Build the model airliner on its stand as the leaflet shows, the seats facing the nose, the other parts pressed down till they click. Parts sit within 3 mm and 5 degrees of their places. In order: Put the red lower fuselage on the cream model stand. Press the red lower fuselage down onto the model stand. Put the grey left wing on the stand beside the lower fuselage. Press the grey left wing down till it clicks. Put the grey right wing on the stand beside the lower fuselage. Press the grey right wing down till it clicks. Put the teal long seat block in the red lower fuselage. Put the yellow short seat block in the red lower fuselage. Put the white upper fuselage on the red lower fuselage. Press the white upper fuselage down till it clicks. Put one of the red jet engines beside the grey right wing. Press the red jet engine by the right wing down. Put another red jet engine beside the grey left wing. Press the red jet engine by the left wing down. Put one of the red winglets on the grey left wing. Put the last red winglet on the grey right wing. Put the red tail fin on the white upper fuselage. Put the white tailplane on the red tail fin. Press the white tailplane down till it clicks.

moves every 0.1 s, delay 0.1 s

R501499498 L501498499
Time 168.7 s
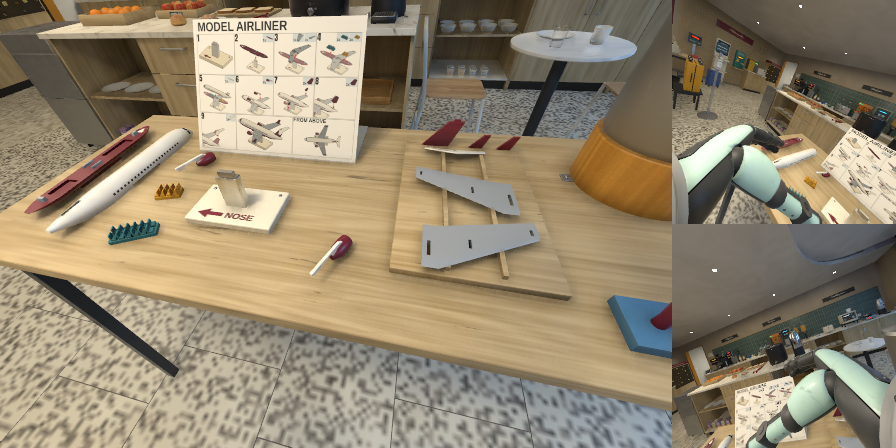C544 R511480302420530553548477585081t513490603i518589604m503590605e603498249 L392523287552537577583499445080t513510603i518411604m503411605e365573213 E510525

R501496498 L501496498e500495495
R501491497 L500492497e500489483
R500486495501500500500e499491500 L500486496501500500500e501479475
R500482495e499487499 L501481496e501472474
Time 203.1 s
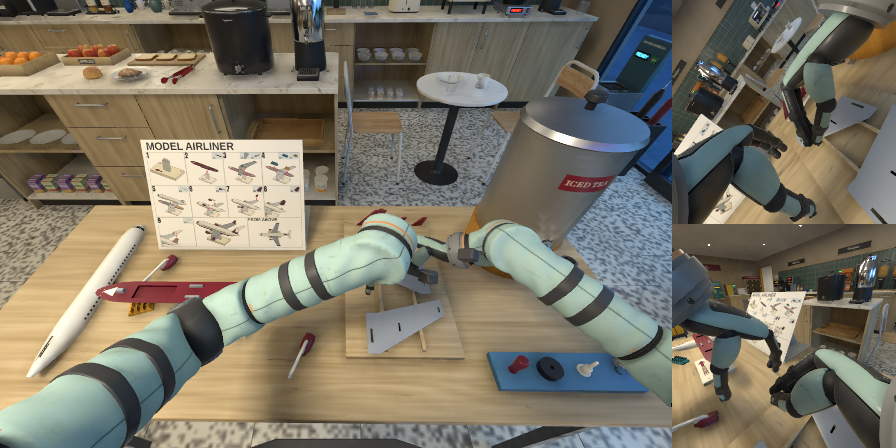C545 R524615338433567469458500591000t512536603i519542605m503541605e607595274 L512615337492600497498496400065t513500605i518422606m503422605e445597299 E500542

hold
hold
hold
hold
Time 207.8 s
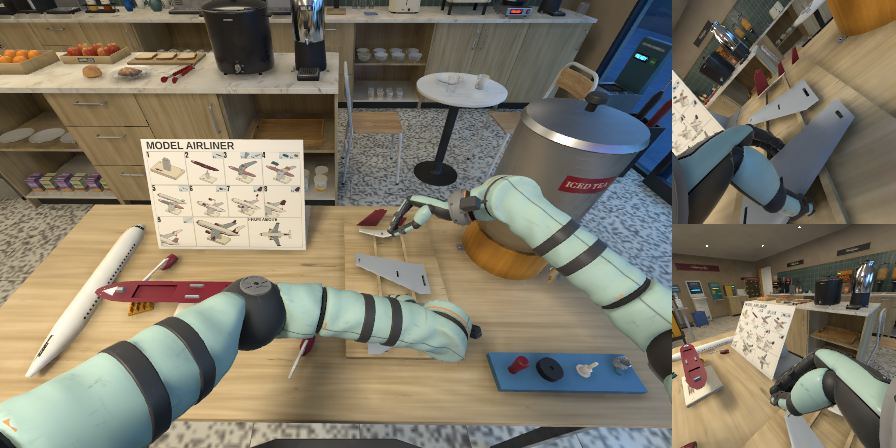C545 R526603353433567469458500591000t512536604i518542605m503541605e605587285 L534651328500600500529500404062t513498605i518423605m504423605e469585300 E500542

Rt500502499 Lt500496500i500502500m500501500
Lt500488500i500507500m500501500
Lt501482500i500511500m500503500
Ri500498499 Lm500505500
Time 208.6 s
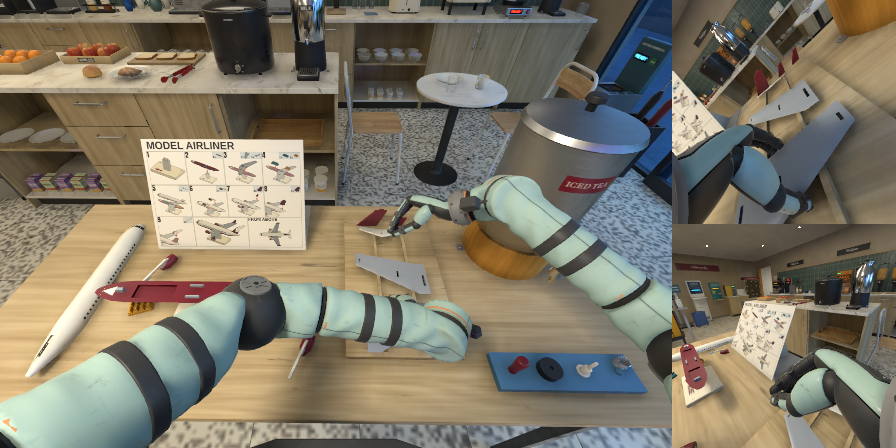C545 R526603353433567469458500591000t512536604i519542605m503541605e605587285 L534650328500600500528500404057t513495604i518425605m503426605e469585300 E500542

L499489499
L499485499
L499482499
L499479499
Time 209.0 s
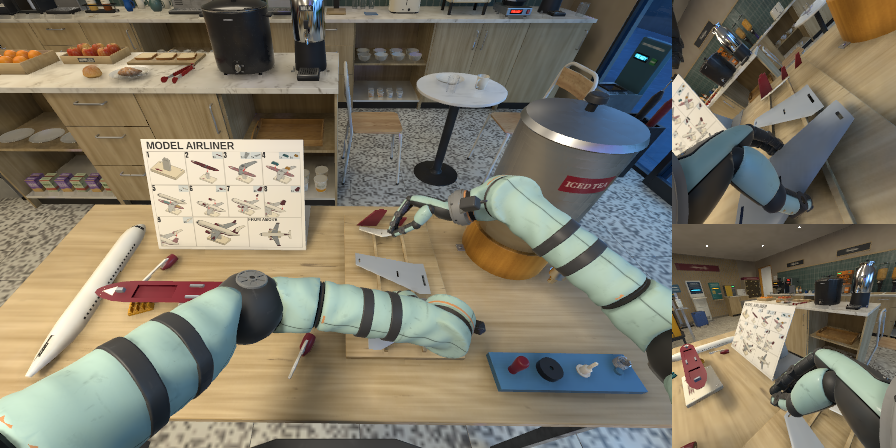C545 R526603353433567469458500591000t512536604i519542605m503541605e605587285 L534645328501600500528500404057t513495604i518425605m503426605e468584301 E500542

L499477499e500484508
L498480499e502479510
L498484499e501484507
L499490499
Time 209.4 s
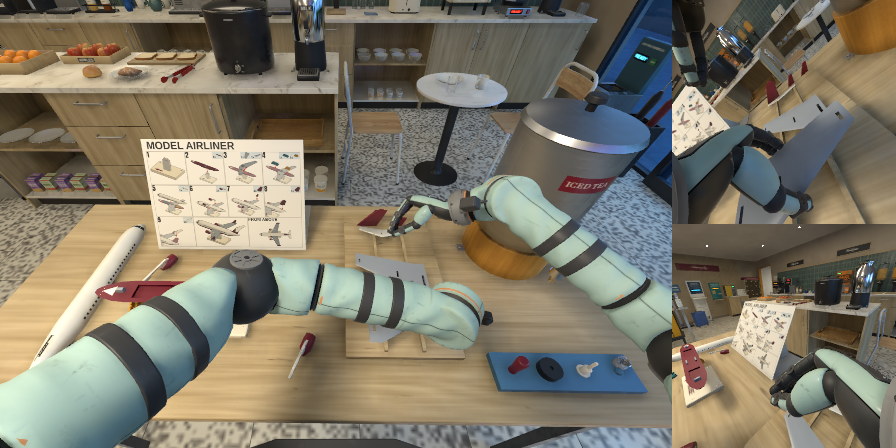C545 R526603353433567469458500591000t512536604i519542605m503541605e605587285 L534637328501600500528500404057t513495604i518425605m503426605e467577304 E500542

L499495499
hold
hold
L491494498500505500500
L482489497500510500500
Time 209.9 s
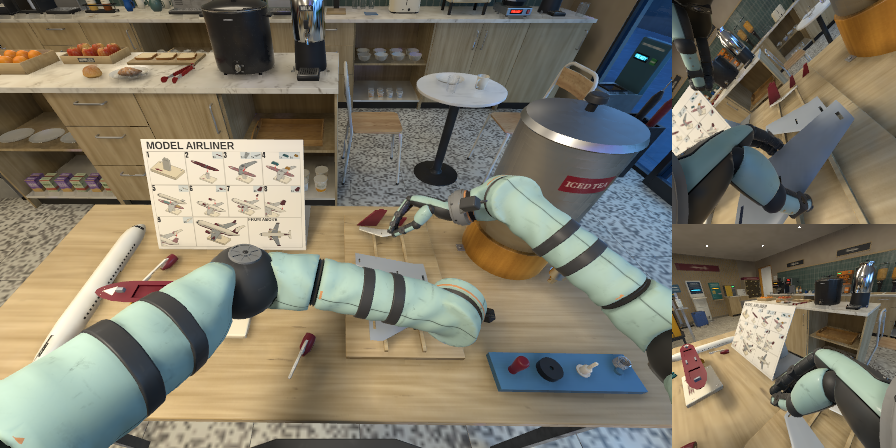C545 R526603353433567469458500591000t512536604i519542605m503541605e605587285 L534635328501600500527500404057t513495604i518425605m503426605e465575306 E500542

L472488496500514500500
R496498499 L464488495500517499500t499485499i500511500
R489495497i499497499 L458488493499518499500
R481492495 L454489493499519500500
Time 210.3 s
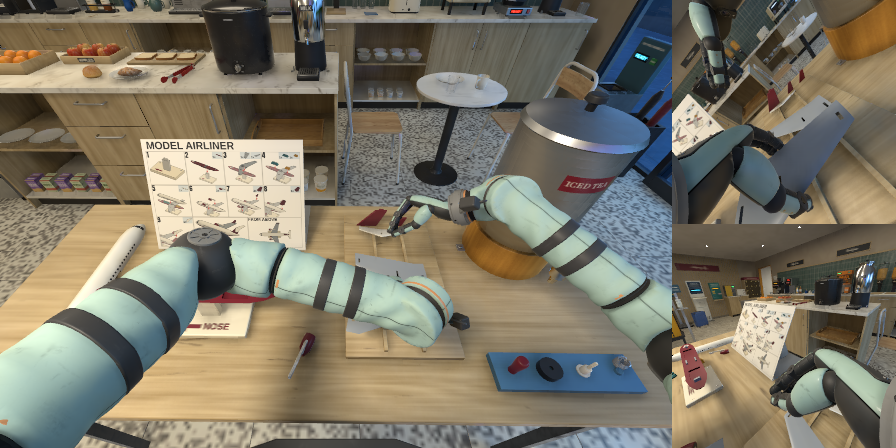C545 R525602353433567469458500591000t512536604i519542605m503541605e605587286 L521630326502600500505500400056t512495604i518425605m503426605e445572312 E500542

R471493494 L452489493499519500500
R462495492 L451490492499519500500
R455497491 L451491492499518500500t502485499e438485491
R451498490 L451491493499518500500e438481486
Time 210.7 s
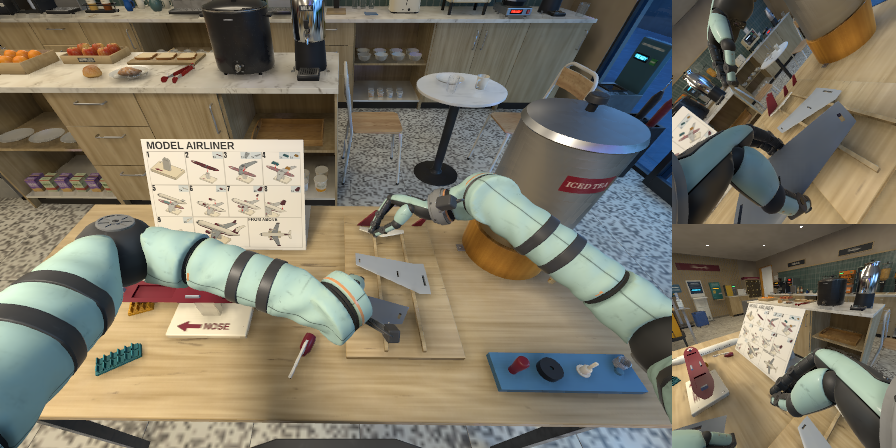C545 R512601351433567468458500591000t512535604i518542605m503541605e599588291 L500626323502600499476500403056t511495604i518425605m503426605e417567311 E500542

R450499490 L451492493499519500500
R449500490 L451493493499519500500
R450501490e465509513 L451492493499519500500
R450502489i500498499 L451493492499519500500
